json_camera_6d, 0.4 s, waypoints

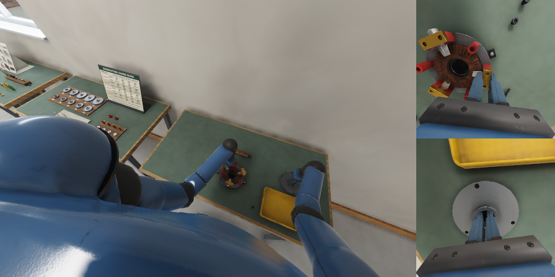R 538 276 876, 0 57 82, -97 -21 15, 10. L 111 164 882, 0 58 82, -60 -66 46, 17. Base. Camera 1759, 0 -58 -82
{"right": {"position": [0.538, 0.276, 0.876], "rotation": [-0.259, 0.791, -0.554, -0.966, -0.211, 0.151], "gripper": 0.010}, "left": {"position": [0.111, 0.164, 0.882], "rotation": [-0.803, 0.487, -0.343, -0.595, -0.657, 0.463], "gripper": 0.017}, "base": [0.000, 0.000, 0.000]}

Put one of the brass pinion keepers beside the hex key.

{"right": {"position": [0.537, 0.276, 0.876], "rotation": [-0.258, 0.791, -0.555, -0.966, -0.211, 0.149], "gripper": 0.005}, "left": {"position": [0.111, 0.164, 0.882], "rotation": [-0.803, 0.487, -0.343, -0.595, -0.657, 0.462], "gripper": 0.000}, "base": [0.000, 0.000, 0.000]}
